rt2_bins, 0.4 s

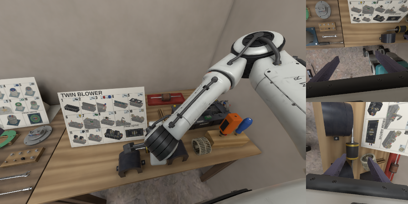R 373 -84 109, 45 -7 -89, 87 -16 46, 76. L 330 320 388, 0 0 -100, 0 -100 0, 128. Base. Camera 151 -21 561, 72 -19 -67, -25 -97 0

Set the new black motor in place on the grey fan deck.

0 124 134 104 126 126 147 103 128 128 128 128 128 128 0 128 128 128
